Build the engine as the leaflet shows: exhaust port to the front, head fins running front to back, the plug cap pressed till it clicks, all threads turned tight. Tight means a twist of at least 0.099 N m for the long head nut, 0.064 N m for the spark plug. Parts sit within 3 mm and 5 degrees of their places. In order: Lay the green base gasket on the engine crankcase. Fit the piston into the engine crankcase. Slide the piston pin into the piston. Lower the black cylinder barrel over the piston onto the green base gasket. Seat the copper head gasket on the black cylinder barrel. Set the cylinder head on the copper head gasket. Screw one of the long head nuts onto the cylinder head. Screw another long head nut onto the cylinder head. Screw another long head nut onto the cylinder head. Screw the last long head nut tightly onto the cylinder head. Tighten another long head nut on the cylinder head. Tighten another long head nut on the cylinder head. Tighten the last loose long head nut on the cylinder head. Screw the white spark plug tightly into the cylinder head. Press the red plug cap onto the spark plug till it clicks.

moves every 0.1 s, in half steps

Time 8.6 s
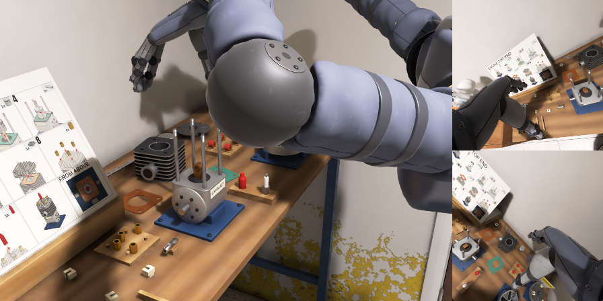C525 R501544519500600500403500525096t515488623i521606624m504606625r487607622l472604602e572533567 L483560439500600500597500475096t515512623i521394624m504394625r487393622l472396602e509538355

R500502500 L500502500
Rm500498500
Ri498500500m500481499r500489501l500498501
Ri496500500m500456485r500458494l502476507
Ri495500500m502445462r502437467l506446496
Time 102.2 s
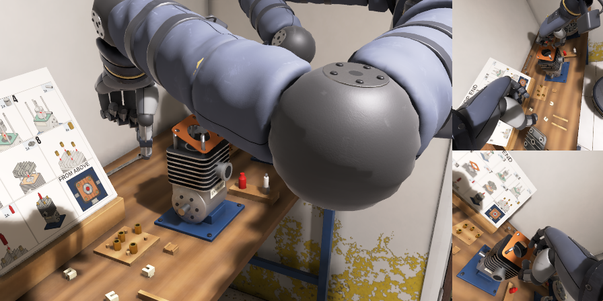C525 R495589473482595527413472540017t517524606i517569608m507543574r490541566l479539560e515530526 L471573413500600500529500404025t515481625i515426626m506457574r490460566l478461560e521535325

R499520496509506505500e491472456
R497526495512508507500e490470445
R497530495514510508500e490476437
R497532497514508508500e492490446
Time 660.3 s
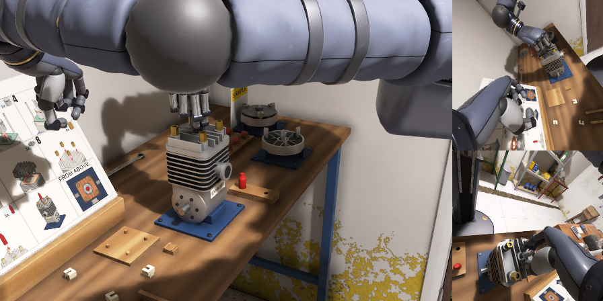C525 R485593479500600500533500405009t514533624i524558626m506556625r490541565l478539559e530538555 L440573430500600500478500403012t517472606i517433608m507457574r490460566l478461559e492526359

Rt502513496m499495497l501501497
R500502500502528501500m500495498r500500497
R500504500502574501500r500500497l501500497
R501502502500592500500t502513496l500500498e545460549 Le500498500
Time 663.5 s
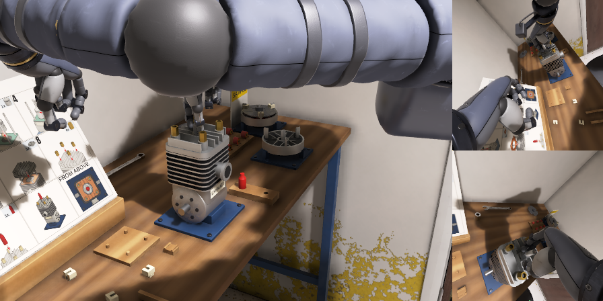C525 R486593478499600499485501599019t509530623i525561625m507567626r490542557l478541552e516521524 L439573430500600500478500403012t517472606i517433608m507457574r490460566l478461559e492526359

Rt505492501i499517500m500507499r500498506l501498505
R502502501t504495501i499508501m499502500r500499505
Rt503498501i499501501r500499504
R498500499r500499503l500500502
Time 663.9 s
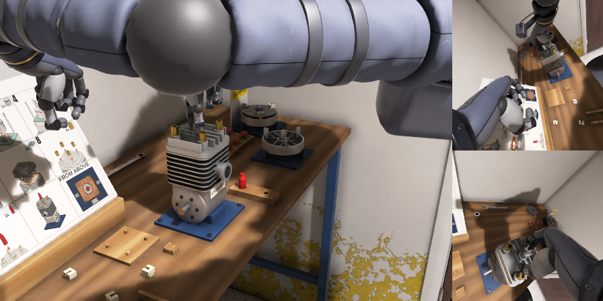C525 R486593478499600499485501599033t514523624i524572625m506571625r490540563l478539556e516521524 L440573430500600500477500403012t517472606i517433608m507457574r490460566l478461559e492526359

R500496500r500500502
R502486501r500500502l500500502e503472495
R502470501e508452494
R500456500500498500500r500500501l501500502e511446497
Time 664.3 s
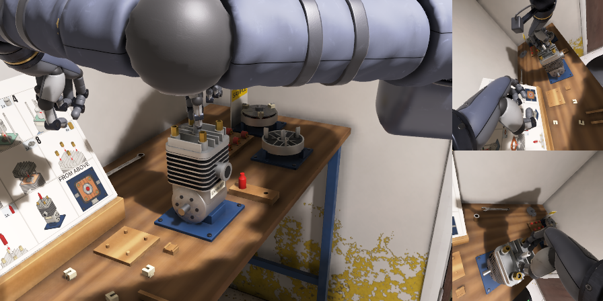C525 R486588478499600499485501599032t514523625i524570625m506571625r490540565l478539558e516516523 L440573430500600500478500403012t517472606i517433608m507457574r490460566l478461559e492526359

R502448501500492500500e515450506
R505446505500482500500
R510454511501466498500
R514464518500448500500
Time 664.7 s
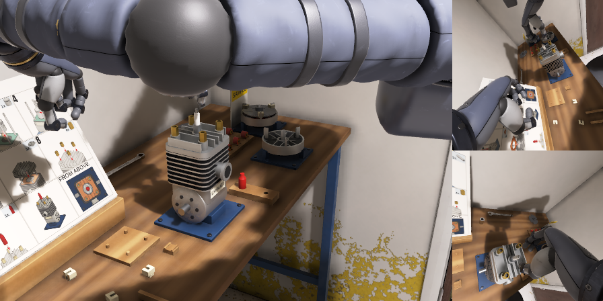C525 R487577480500600500466500594032t514523625i524570625m506571625r490540566l479539559e520507527 L439573430500600500478500403012t517472606i517433608m507457574r490460566l478461559e492526359

R519476522500432500500
R522486525500422500500e546474576
R522494525500418500500
R522498525500416500500
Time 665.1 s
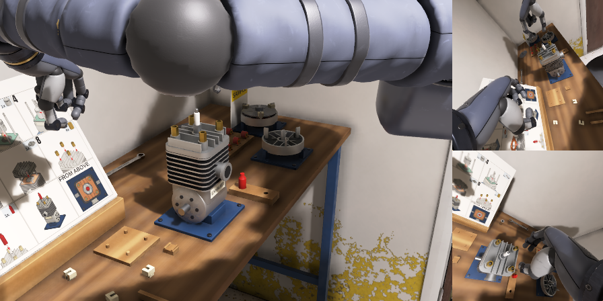C525 R492574485500600500420500560032t514523625i524570625m506571625r490540566l479539559e529502542 L440573430500600500478500403012t517472606i517433608m507457574r490460566l478461559e492526359

R522502525500416500500
R522508527500416500500
R522514527500416500500
R522520525500414500500
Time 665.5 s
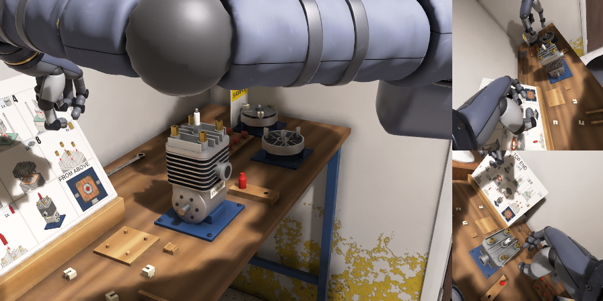C525 R497575490500600500400500501032t514523625i524570625m506571625r490540566l479539559e544508563 L440573430500600500478500403012t517472606i517433608m507457574r490460566l478461559e492526359

R522526525500414500500
R520528524500418500500e578528556
R519530522500422500500
R518530519498426499500
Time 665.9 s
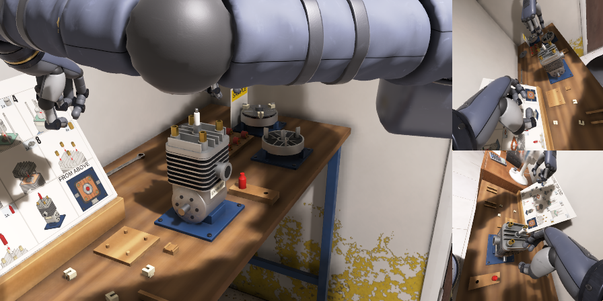C525 R501581495500600500417501444032t514523625i524570625m506571625r490540566l479539559e560515576 L440573430500600500478500403012t517472606i517433608m507457574r490460566l478461559e492526358

R518538519498430499500
R515548521500432500500
R515564521500436500500
R516580519500438500500
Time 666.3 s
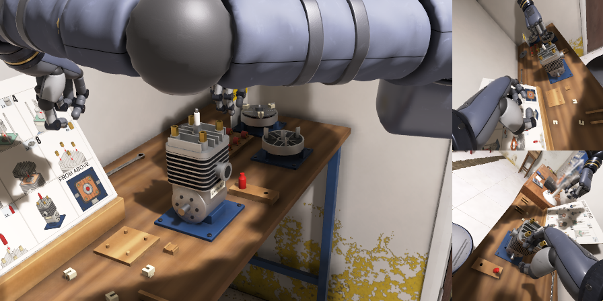C525 R505592499501600500453500412032t514523625i524570625m506571625r490540566l479539559e564522579 L440573430500600500478500403012t517472606i517433608m507457574r490460566l478461559e492526358

R516594517499440502500
R515602514499442502500e475554491
R513598514502450501500e472546488 Le499492502
R510584511502458501500e473540486
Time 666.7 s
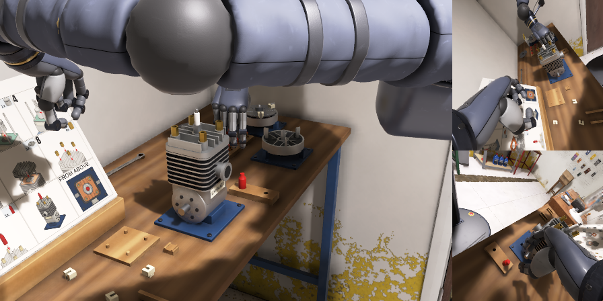C525 R507613503501600501490501400032t514523625i524570625m506571625r490540566l479539559e560534578 L439573430500600500478500403012t517472606i517433608m507457574r490460566l478461559e492526359

R508560508499470502500
R507540506499480502500
R503520503500488500500
hold
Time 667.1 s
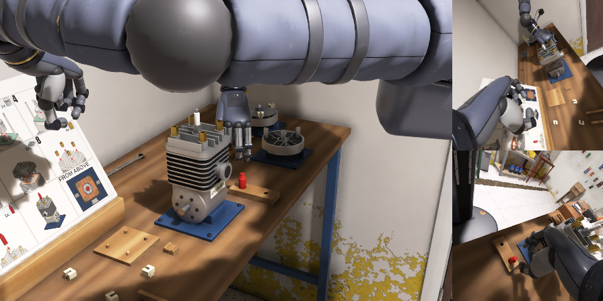C525 R509620504501600500504500400032t514523625i524570625m506571625r490540566l479539559e557540576 L440573430500600500478500403012t517472606i517433608m507457574r490460566l478461559e492526359

hold
R500508500
R500516500501502502500
R500528500
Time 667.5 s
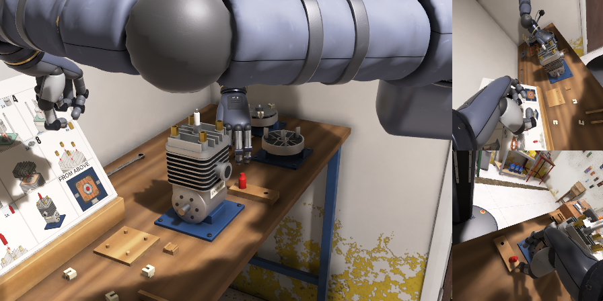C525 R508622504500600501503501400032t514523625i524570625m506571625r490540566l479539559e557541576 L440573430500600500478500403012t517472606i517433608m507457574r490460566l478461559e492526359

R500534500
R499540502
R500542500
R500540500e491510494
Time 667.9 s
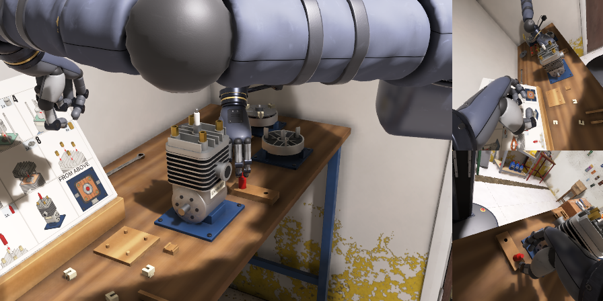C525 R508630504500600501503501400032t514523625i524570625m506571625r490540566l479539559e556545575 L440573430500600500478500403012t517472606i517433608m507457574r490460566l478461559e492526359

R500534500
R500530500
R501524498
R500516500
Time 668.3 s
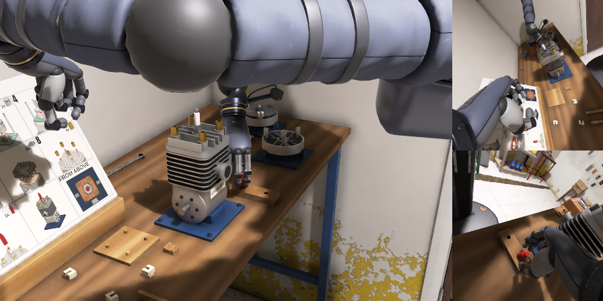C525 R508636504500600501503501400032t514523625i524570625m506571625r490540566l479539559e554548573 L440573430500600500478500403012t517472606i517433608m507457574r490460566l478461559e492526359

R500512500500502500500
hold
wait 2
Rt501506500i500494500m500495500
hold
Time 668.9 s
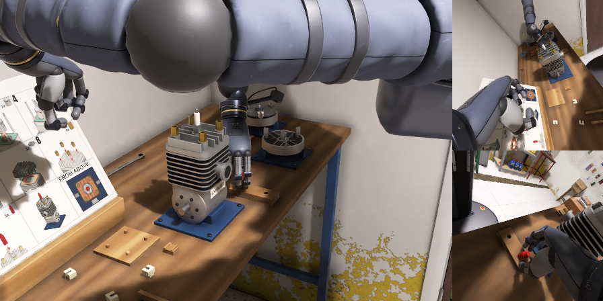C525 R508637504500600501502501400030t515525625i524569626m506570626r490540566l479539559e554548573 L440573430500600500478500403012t517472606i517433608m507457574r490460566l478461559e492526359

Rt500505500i500494500m500495500
Rt500505500i500494500m500495500
Rt500504500i500494500m500495500
Rt500505500i500494500m500494500
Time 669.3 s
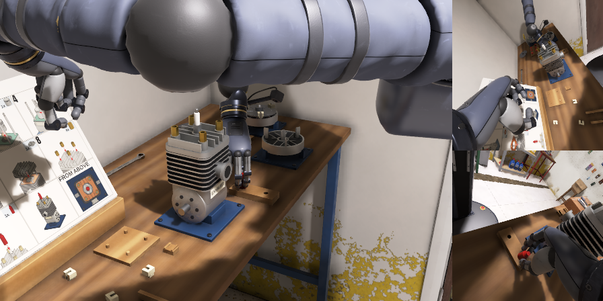C525 R508637504500600501502501400016t515531625i524561626m506563626r490540566l479539559e554548573 L440573430500600500478500403012t517472606i517433608m507457574r490460566l478461559e492526359

Rt500503500m500494500
Rt500500499i499499500m500494500
Ri499500499m500494499
Rt501504499i499496499m500499499
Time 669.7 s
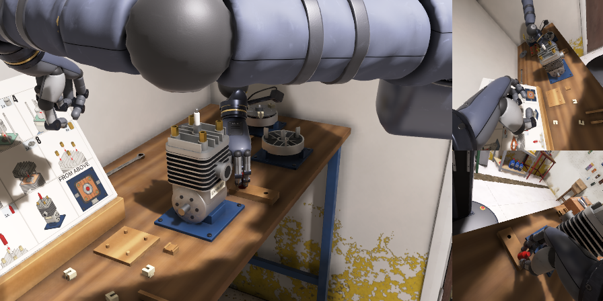C525 R508636504500600501502501400012t515530625i524560626m506556626r490540566l479539559e554548573 L440573430500600500478500403012t517472606i517433608m507457574r490460566l478461559e492526359

Rt501510499i499494499m500499499l500500499
Rt501513497i499494498m500498498r500500497l500500497
Rt501511497i499494498
Rt501510497m500496498r500500497
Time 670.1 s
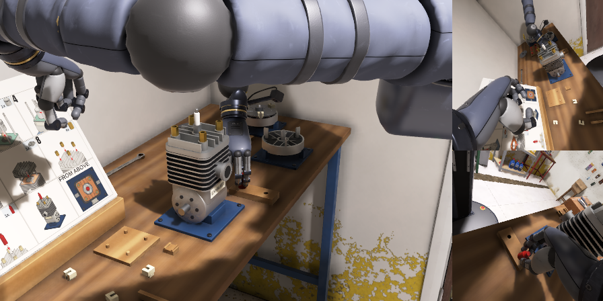C525 R508636504500600501502501400010t515533625i524559626m506557625r490540563l479539557e554548573 L440573430500600500478500403012t517472606i517433608m507457574r490460566l478461559e492526359

Ri499493498r500500497l501501498
Rl501501498
Rr500500497l501501498
Rt501510497r500501497l500500498
R500498500l500500498
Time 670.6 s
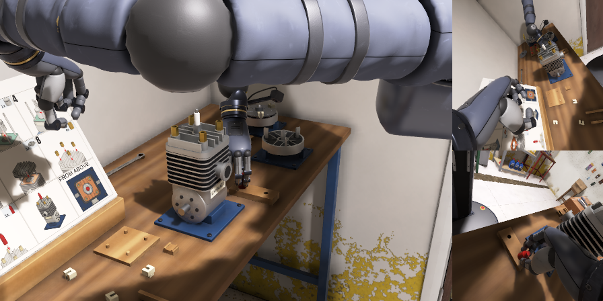C525 R508637504500600501502501400010t515533625i525559626m506557625r490540560l479541554e554548573 L440573430500600500478500403012t517472606i517433608m507457574r490460566l478461559e492526359

R500490500i498492498r500501498l500500498
R500482500t501511497r500501498l500501498
R500470500
R498456499500502500500i498492497r500501499
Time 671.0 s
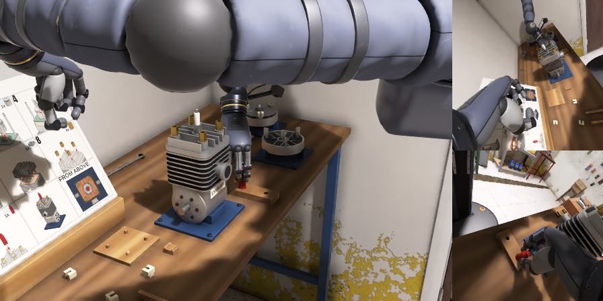C525 R508632504500600501502501400010t514533624i524559626m506557625r490541557l478541552e555546574 L440573430500600500478500403012t517472606i517433608m507457574r490460566l478461559e492526359

R497438497500504500500r499501499e510460511
R494422492500508500500t502512497m500495498e510450511
R490410489500512500500r500501499e513448512
R489402487500516500500e514448510
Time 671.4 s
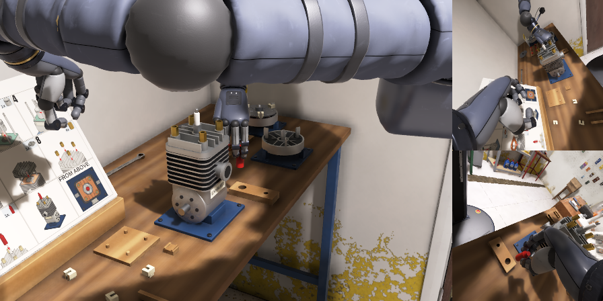C525 R507616502499600501496501400010t514533625i524559626m506557625r490542556l478542551e557537576 L440573430500600500478500403012t517472606i517433608m507457574r490460566l478461559e492526359

R486396484500520500500t502513496e514444508
R484394483500520500500e510442503
R484396481501522498500e506446500
R481396478500526500500e507444498
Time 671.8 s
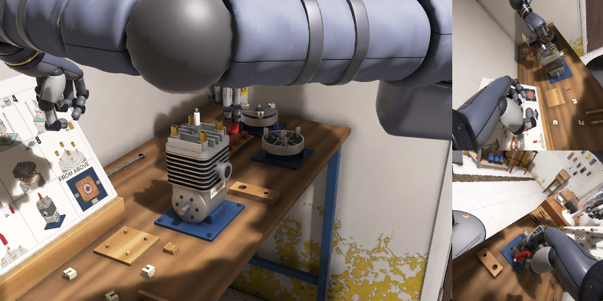C525 R504593499500600501481501402009t514533625i524559626m506557625r490542556l478541551e559526577 L440573430500600500478500403012t517472606i517433608m507457574r490460566l478461559e492526359

R474400472500534500500e497438489
R468410465500542500500e487434480
R458428456500552500500e475428469
R452452446498562499500e464422455
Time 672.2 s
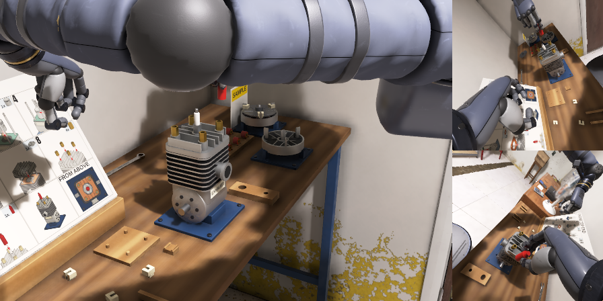C525 R497573492499600501452501412009t514533625i524559626m506557625r490542556l478541551e557512573 L440573430500600500478500403012t517472606i517433608m507457574r490460566l478461559e492526359

R451478443498566499500
R456498449500560500500
R465510462500548500500
R476514475500534500500
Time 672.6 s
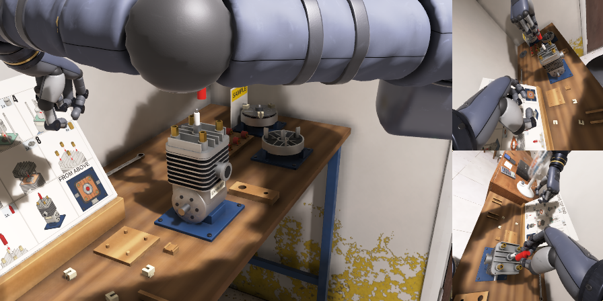C525 R487570481500600502420501440009t514533625i524559626m506557625r490542556l478541551e547500561 L440573430500600500478500403012t517472606i517433608m507457574r490460566l478461559e492526359

R487512488498520499500
R495506497
R500502500499502502500
hold
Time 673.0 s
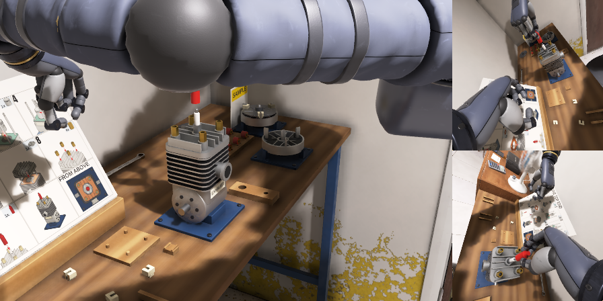C525 R485571479500600501415501447009t514533625i524559626m506557625r490542556l478541551e544499558 L440573430500600500478500403012t517472606i517433608m507457574r490460566l478461559e492526359

hold
hold
R500506500
R501508502499500498500
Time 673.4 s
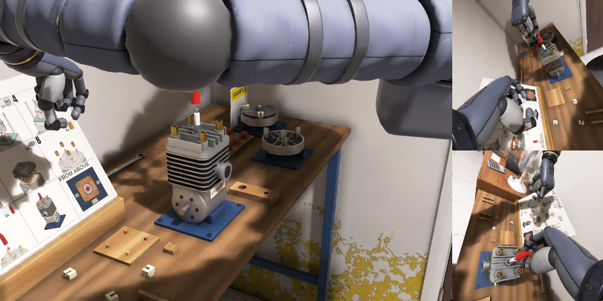C525 R486572479500600501415501447009t514533625i524559626m506557625r490542556l478541551e544499558 L440573430500600500478500403012t517472606i517433608m507457574r490460566l478461559e492526359

R501512502497500497500
R499514502496500499500
R500520500496500499500e499502502
R501522498
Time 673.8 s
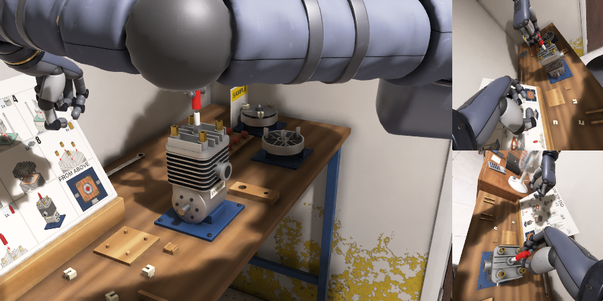C525 R486575479502600498415500447009t514533625i524559626m506557625r490542556l478541551e544501559 L440573430500600500478500403012t517472606i517433608m507457574r490460566l478461559e492526359

R502524499
R502524501
R500522500
R500518500t503512496i498491497
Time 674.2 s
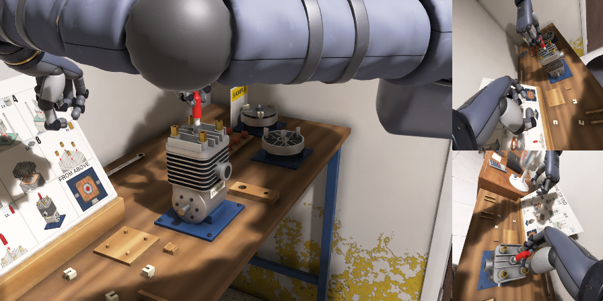C525 R486579479502600498415500447009t514533625i524559626m506557625r490542556l478541551e542503559 L440573430500600500478500403012t517472606i517433608m507457574r490460566l478461559e492526359

R500514500
R500510500
hold
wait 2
Rt503521493i498487496m499492497r499500501
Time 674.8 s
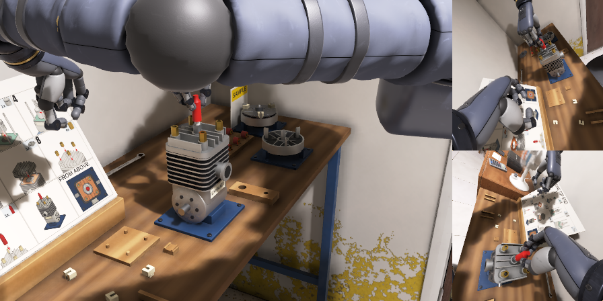C525 R486581479502600498415500447010t515533624i524559626m506556625r490542556l478541551e542504559 L440573430500600500478500403012t517472606i517433608m507457574r490460566l478461559e492526359

Rt505531486i496482492m499487493
R502504501t505534485i496481492m499486493
R502508501i495480491r500501499
R502512499
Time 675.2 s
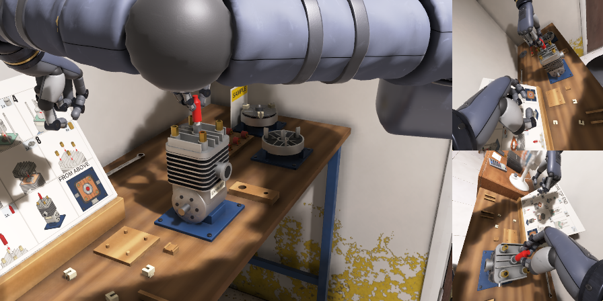C525 R485581479501600498415500447008t515535624i524559626m506556625r490543557l478541551e542504559 L440573430500600500478500403012t517472606i517433608m507457574r490460566l478461559e492526359

R502516499i496479491
R502522499i499477490
R502526501
R500530500t503533484i494482492m499486492
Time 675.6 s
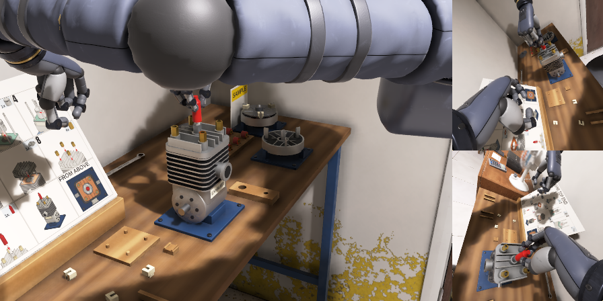C525 R486582480500600498415499447004t516535624i530554625m506555625r490543556l478541551e541505559 L440573430500600500477500403012t517472606i517433608m507457574r490460566l478461559e492526359

R501534498i491487494
R501534498
R496534501i495484493m504488494
R493534502
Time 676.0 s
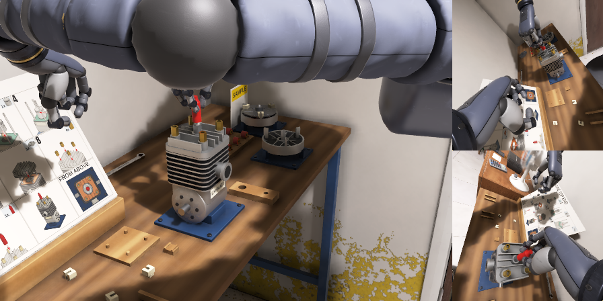C525 R486582479500600498415499447002t513538623i526557625m502554624r490543556l478541551e541506560 L441573430499600500477500403012t517472606i517433608m507457574r490460566l478461559e492526359

hold
hold
hold
R500530494
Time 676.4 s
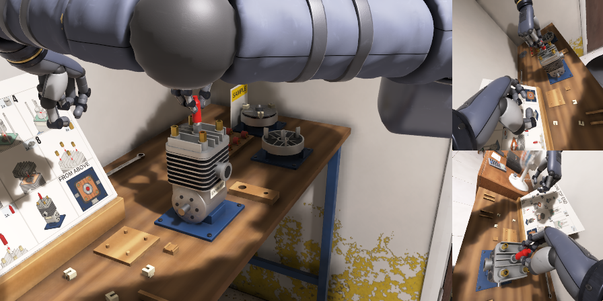C525 R486582480500600498415499447004t516537623i529558626m507553624r490543556l478541551e541506560 L440573430500600500477500403012t517472606i517433608m507457574r490460566l478461559e492526359

R502526494
R502518494
R500510492499500496500
R500506492e500490494
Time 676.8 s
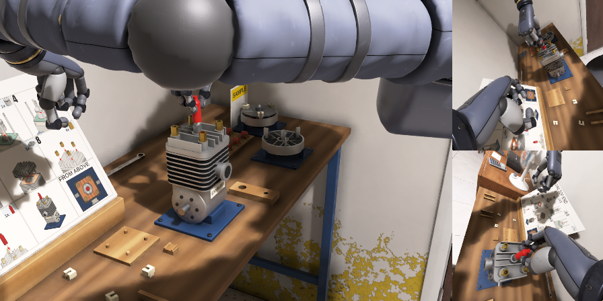C525 R486582480501600498415500447004t517537623i529558626m507553624r490543556l478541551e541506560 L440573430500600500478500403012t517472606i517433608m507457574r490460566l478461559e492526359

R502504492
hold
R500504492
hold
